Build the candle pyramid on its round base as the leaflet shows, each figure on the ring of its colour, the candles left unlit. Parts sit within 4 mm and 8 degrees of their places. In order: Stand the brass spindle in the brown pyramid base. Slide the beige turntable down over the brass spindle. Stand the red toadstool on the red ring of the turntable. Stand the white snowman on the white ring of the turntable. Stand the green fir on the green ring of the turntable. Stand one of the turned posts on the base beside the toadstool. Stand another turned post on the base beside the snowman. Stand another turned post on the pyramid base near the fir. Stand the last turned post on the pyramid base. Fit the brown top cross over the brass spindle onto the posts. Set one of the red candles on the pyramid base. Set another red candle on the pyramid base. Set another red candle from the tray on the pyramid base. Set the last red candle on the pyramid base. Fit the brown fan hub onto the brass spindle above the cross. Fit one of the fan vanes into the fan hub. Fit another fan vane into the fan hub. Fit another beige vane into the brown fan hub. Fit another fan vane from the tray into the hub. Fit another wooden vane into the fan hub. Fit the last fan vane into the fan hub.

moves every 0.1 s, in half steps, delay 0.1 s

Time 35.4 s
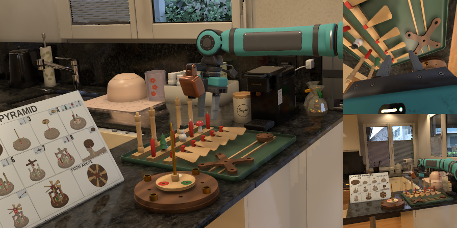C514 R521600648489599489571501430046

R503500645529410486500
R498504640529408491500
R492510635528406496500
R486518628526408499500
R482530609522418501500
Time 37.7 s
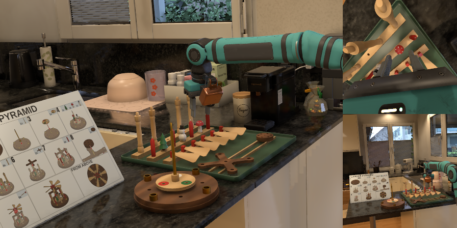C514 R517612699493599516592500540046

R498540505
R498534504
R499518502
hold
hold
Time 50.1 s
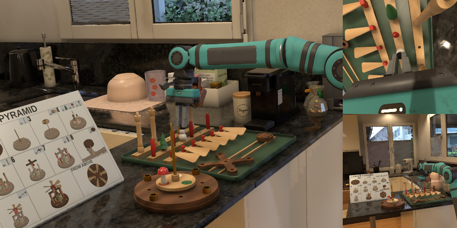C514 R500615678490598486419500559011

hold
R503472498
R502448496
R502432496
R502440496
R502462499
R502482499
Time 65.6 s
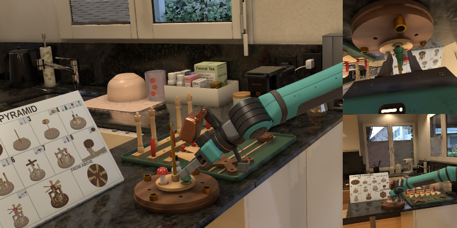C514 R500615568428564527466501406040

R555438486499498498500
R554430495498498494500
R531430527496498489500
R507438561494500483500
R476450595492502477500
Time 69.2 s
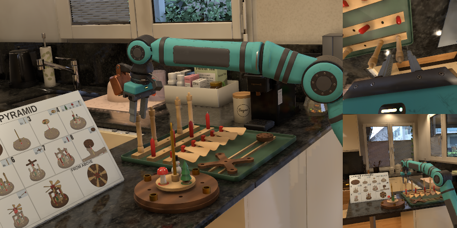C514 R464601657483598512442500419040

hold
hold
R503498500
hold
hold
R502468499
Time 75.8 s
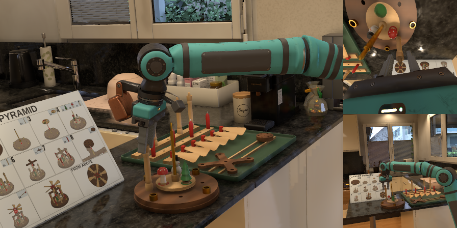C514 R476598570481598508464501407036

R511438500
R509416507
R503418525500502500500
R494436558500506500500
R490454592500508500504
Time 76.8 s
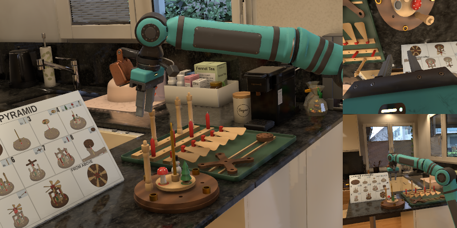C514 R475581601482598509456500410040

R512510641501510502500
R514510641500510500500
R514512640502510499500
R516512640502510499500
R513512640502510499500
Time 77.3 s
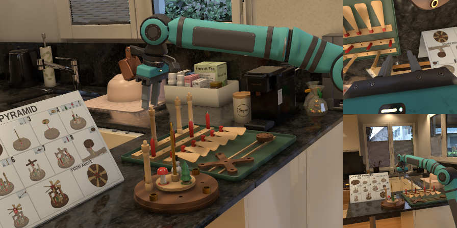C514 R477584633482598510449500414040

R511512640500510500500
R509514636500510500500
R505518623500508500500
R501518603503506501500
R498520572503504501500
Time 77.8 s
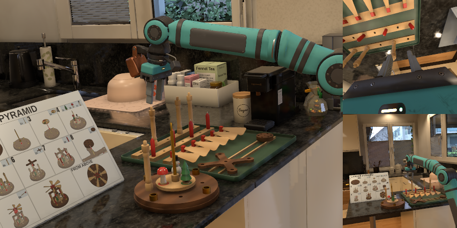C514 R479588663483598511443499418040

R497516541
R498508518500502500500
hold
hold
hold
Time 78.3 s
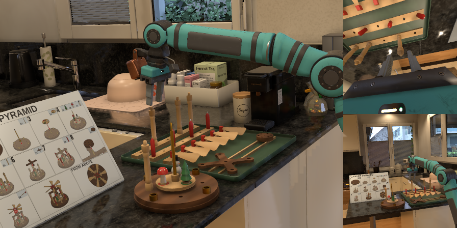C514 R478591671484598511442500419040

hold
hold
hold
R502498496
R501498494
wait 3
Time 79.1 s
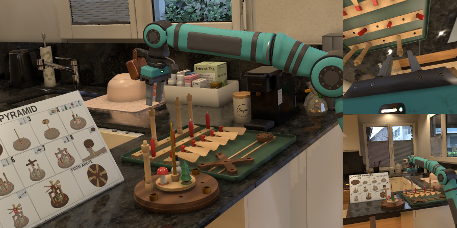C514 R478591671484598512442500419040

R500508503
R496520505501500502500
R493534507
R492538506
R492536506
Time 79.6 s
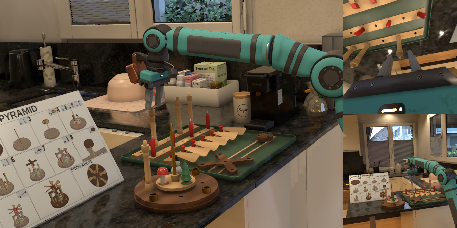C514 R477596672483598512442500419040

R493528505
R497516502
hold
hold
R503496498500500500460
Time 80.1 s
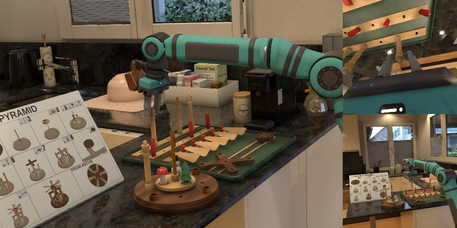C514 R475601673483598512442500419040

hold
hold
hold
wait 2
R502468499
R502442499
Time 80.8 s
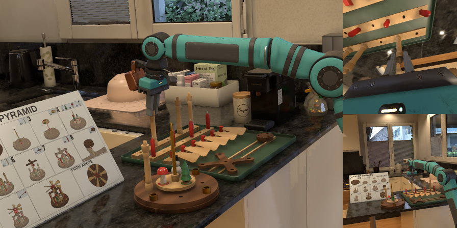C514 R475601672483598512442500419019

R502424499
R503432498
R502454499
hold
hold
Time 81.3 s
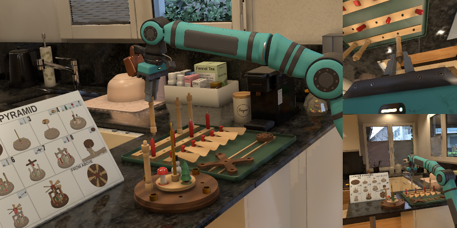C514 R476588672483598512442500419019

hold
hold
R510492486500502500500
R518486467499504498500
R531484431498506497500
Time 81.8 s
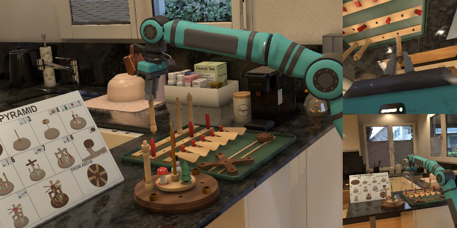C514 R476587671483598512441500419019

R542488398498510497500
R546494371498512497500
R544498357498512497500
R535500353497512497500
R530502352497514500500
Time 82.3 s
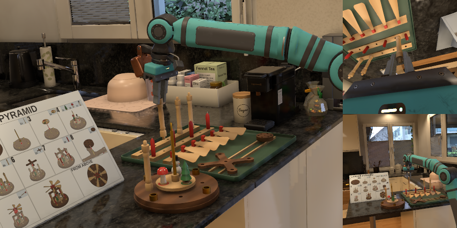C514 R485586646487598512435500424019

R525502353498514501500
R523504351499514501500
R518506352500512503500
R514510356501512501500
R510514368503512503500
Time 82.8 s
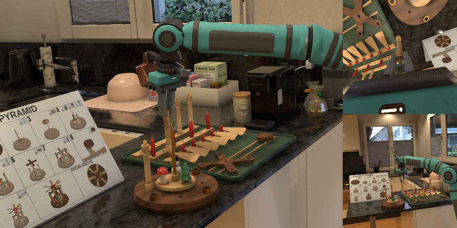C514 R489588612487598514427500432019

R507520386502512504500
R505524422
R506520453500504503500
R505512481
hold
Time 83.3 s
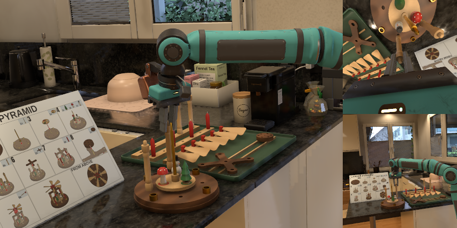C514 R490593591486598516423500437019

hold
hold
hold
hold
R503496503
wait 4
R504498501
R504502501
R504506501
R503508503
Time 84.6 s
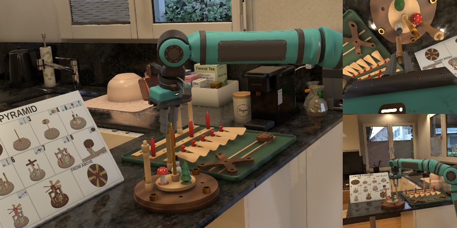C514 R491593591486598516423499437019

R503510503
R504510501
R503510500
R503510500
R502512501
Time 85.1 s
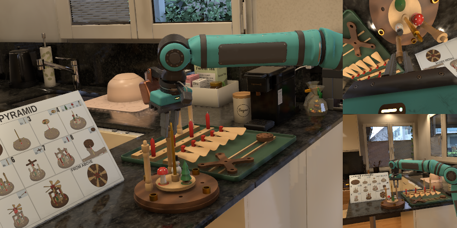C514 R491596591486598516423499437019

R503512503
R503508503
hold
R503498500
hold
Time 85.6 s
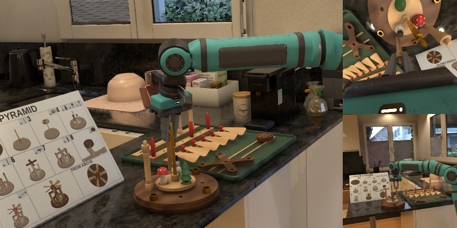C514 R491598591486598516423499437019

hold
hold
R502498501498500499517
hold
hold
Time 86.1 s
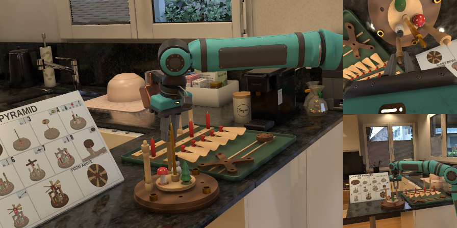C514 R491599591486598516423500437032

hold
R504496501
hold
hold
hold
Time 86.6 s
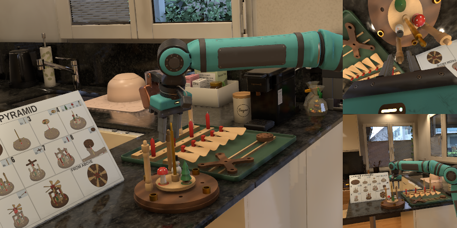C514 R491599591487598516423500437036

hold
hold
hold
R505468497
R508440496
R510418500502500501500
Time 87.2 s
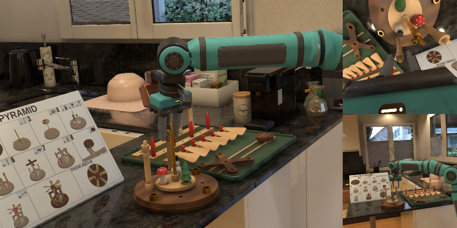C514 R491596591487598516423500437036

R509420515
R503442547502498501500
R501466581502494501504
R502490613502492501500
R507500631502492501500
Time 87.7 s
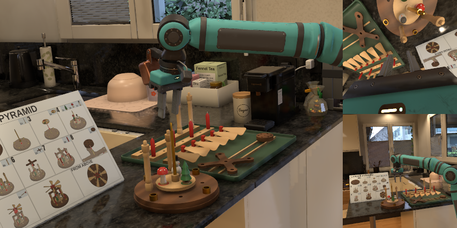C514 R491583600486598517424500435040

R511508640500494500500
R514510641500494500500
R515508641500492500500
R517506641500492500500
R517504641500492500500
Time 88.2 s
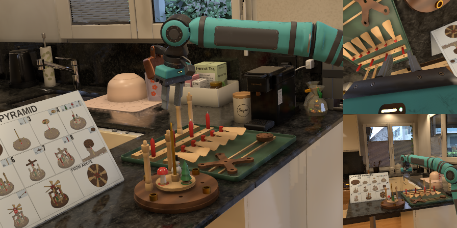C514 R493585632484598515428499430040

R518502641501492499500
R519500639501492499500
R520498639501492499500
R521498639500492500500
R520500640500490500500
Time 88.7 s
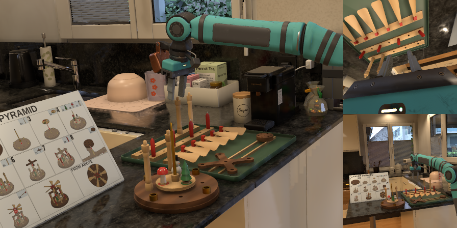C514 R497586664484598514433500426040

R519500638500490500500
R516504634502490499500
R512510620503490500500
R505518601503490500500
R500520568
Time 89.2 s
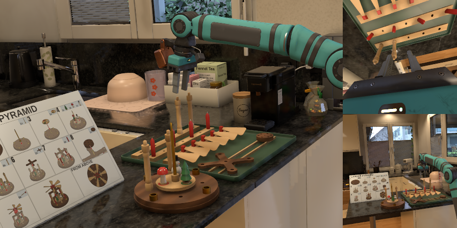C514 R500587694483598512439499421040

R498522537501496502500
R497514512
hold
hold
hold
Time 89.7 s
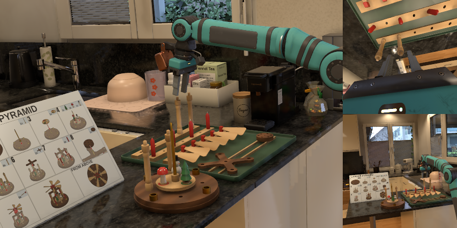C514 R500591702482598512441499419040

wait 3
R501496494
hold
R501498494
hold
R500498497
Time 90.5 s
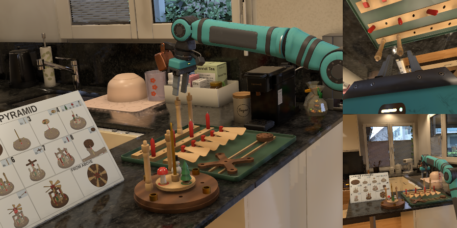C514 R500591701482598512441499419040

hold
hold
R500506500
R497518502500498497500
R494532505
R489540505
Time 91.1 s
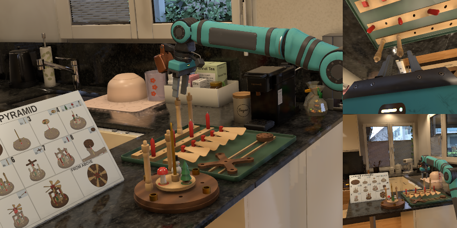C514 R499593702483598512442500419040

R491536504
R494528502
R498514501
R500504500
hold
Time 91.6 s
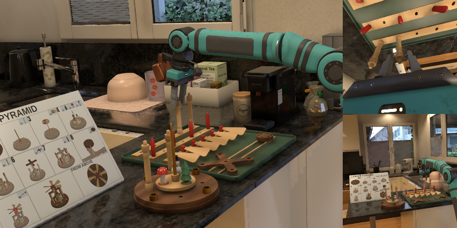C514 R497601703484598512442500419040

R500498497500500500460
hold
hold
hold
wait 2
R502468499
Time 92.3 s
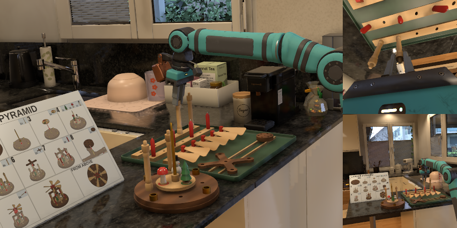C514 R497601703484598512442500419019

R500442497
R502424496
R502432496
R502454499
hold
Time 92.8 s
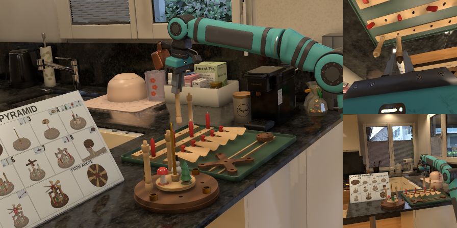C514 R497589703484598512442500419019

hold
hold
hold
R501486487
R503474473
R505464438500498500500
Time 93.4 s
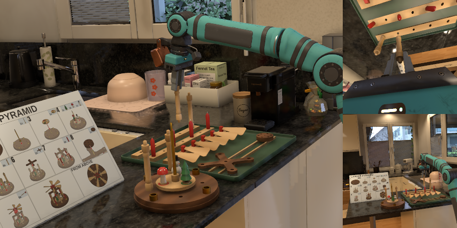C514 R497587702484598512442500419019

R509464403
R510468373499496498500
R513472359498494497500
R513478357498494497500
R513480356498494497500
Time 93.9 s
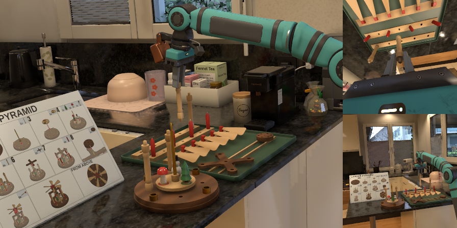C514 R499580678485598511444501417019

R514480354496494498500
R512478354496494498500
R512478355495494496500
R512480356497494495500
R511478357498494497500
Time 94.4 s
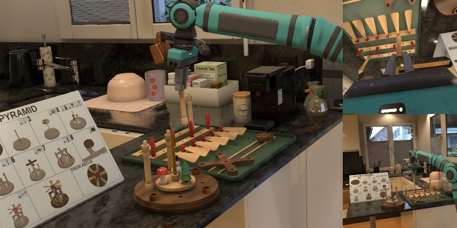C514 R502576645487599509448501415019

R510478357496494498500
R508476356496494498500
R507476355496492498500
R505476357497492499500
R504474357497492499500
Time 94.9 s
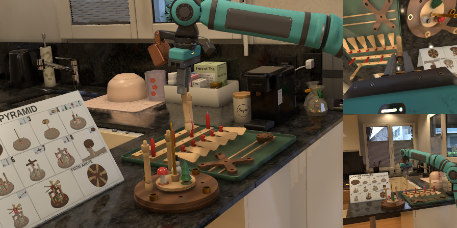C514 R503571612489599507453501412019

R502474357498492501500
R497476358498492501500
R494480358499492503500
R488488359499492503500
R482504367501490506500
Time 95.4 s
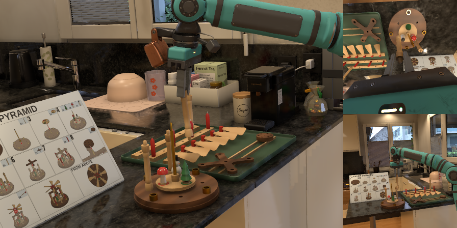C514 R502567579488599506458500409019

R477526381501490508500
R476560408501492508500
R476590436501496508500
R482602466500496506500
R492594484
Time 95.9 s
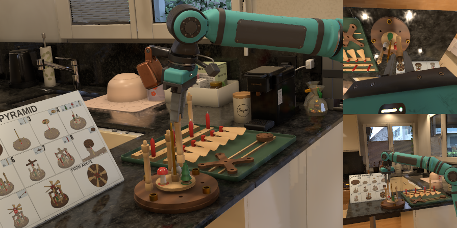C514 R497579557482598507464500407019

R498572494
R502552499501500502500
R503528501
R503510501
hold
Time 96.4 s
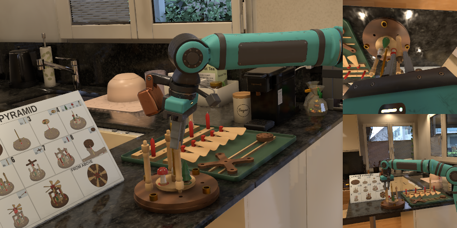C514 R496593555481598507464500407019

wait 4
R503496503
R504496505
hold
hold
hold
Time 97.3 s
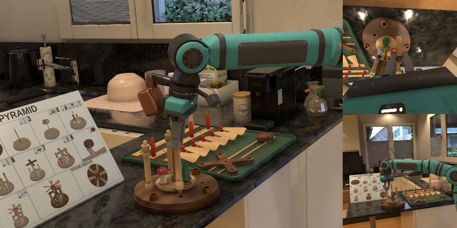C514 R496593556481598507464500407019

hold
R504498500
R504500500
R504504500
R503508501
R503510501
R503510501
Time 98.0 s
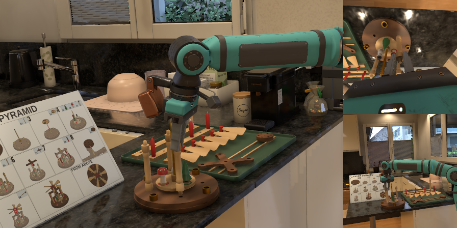C514 R496594556481598507464500407018

R503510501
R503510501
R503510501
R503510501
R503510501
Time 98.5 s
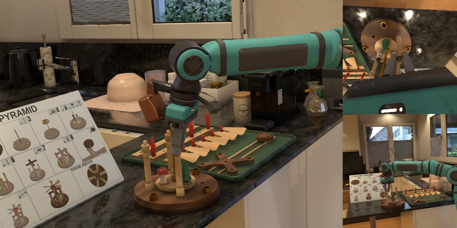C514 R496597556481598507464500407019

hold
hold
R504498500
hold
hold
R503498501500500500517
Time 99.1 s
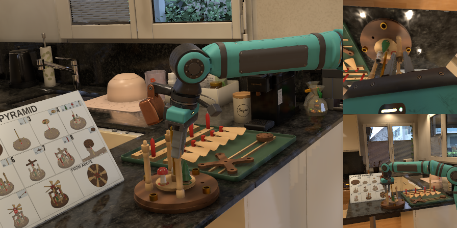C514 R496599556481598507464500407019

hold
hold
hold
hold
hold
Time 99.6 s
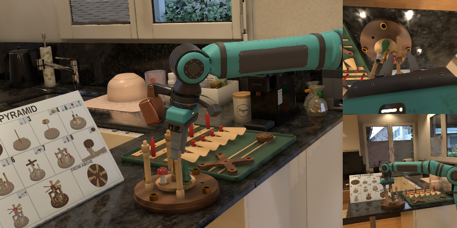C514 R496599556481598507464500407036

hold
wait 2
R508468499
R515436499
R527402509500502500500
R538392526501506502500
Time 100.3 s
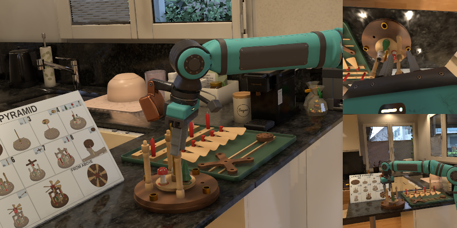C514 R497594555481598507464500407036

R548400559501510502500
R556420592501512502504
R552446621501514502500
R543466638501514502500
R534482645500512500500
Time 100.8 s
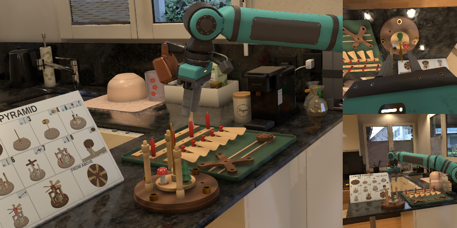C514 R507575570480598509458500409040

R527492650500510500500
R521498651502510499500
R517502652502510499500
R514506653502508499500
R510508654500508500500
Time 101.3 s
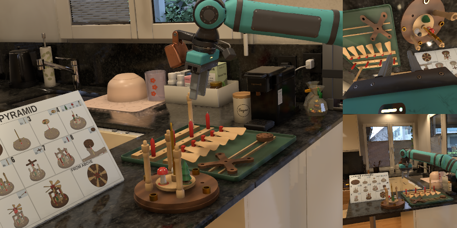C514 R513572603481598510450499413040

R506510652
R503512652502506499500
R502514652
R500514651502506499500
R497514651
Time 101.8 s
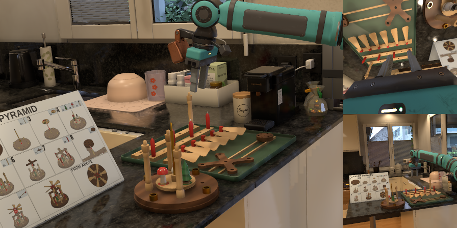C514 R514575638482598511446499416040

R498516651502504499500
R497518651502504499500
R497520651
R495520650
R495524649500502500500
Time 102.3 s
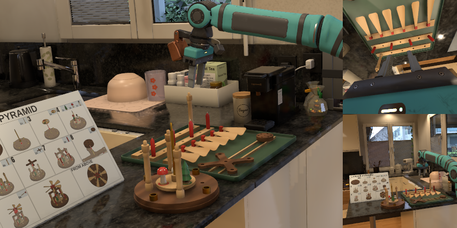C514 R513579672483598511443500418040

R494526647500504500500
R497530643
R496532630
R497534610503502500500
R496532574
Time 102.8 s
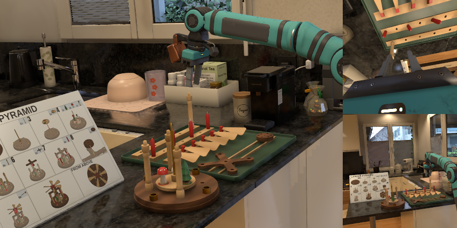C514 R512586706483598511442499419040

R497526544
R497514517
hold
hold
hold
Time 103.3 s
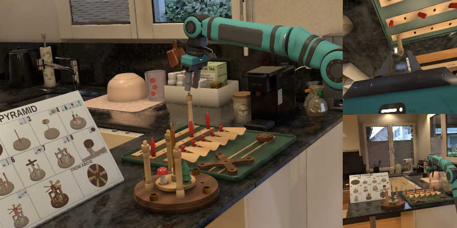C514 R511591717483598512441500419040

hold
hold
R501496494
R500498493
hold
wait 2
